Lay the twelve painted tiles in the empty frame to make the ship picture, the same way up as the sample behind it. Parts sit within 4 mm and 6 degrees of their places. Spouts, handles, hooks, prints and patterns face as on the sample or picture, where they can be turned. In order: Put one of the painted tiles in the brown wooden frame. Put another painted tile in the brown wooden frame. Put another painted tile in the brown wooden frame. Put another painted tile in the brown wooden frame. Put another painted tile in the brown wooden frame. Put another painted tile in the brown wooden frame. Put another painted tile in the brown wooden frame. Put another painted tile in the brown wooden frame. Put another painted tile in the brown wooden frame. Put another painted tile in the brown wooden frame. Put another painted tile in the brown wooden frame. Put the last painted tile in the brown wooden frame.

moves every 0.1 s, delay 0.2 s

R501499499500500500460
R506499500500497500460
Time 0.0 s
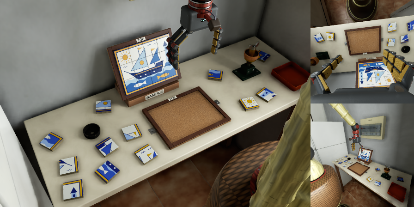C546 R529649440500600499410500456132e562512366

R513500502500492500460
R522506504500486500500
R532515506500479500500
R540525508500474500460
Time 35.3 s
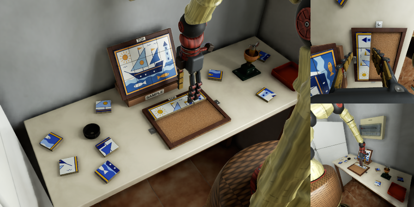C546 R525697454501600499554499416067e548540401

R441492470499492501500
R441494471499492501500
R441495471499492501500
R440496472500493501500
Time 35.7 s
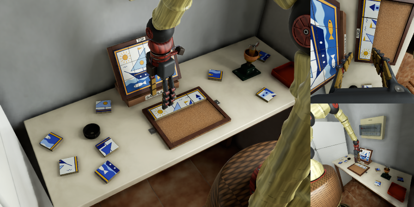C546 R500693443502600500564499423067e535538392

R439498474500493501500
R440501474499492501500
R439503475499492502500
R439504476500493502500
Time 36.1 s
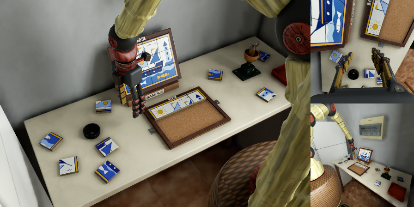C546 R475692431502600500572499430067e522541385

R439505476500493501500
R439507477500493501500
R439508478500492501500
R441509478499493501500
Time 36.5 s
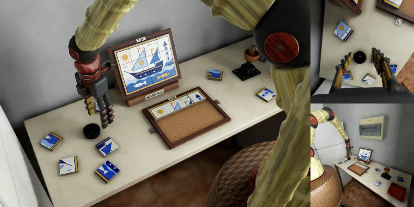C546 R448694421502600500579498438067e507548380

R445508479499493502500
R454508483500494502500
R464508487500496502500
R477506491500498501500
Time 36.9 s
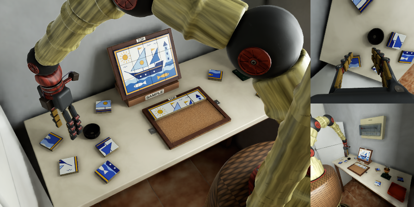C546 R423699412502600499585498447067e493560376

R488505495500499501500
R495501498
R500500500
hold
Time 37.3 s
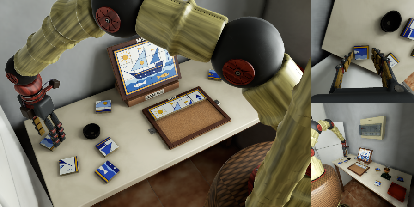C546 R411702408502600500587498451067e487567373

hold
hold
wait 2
R502497500
hold
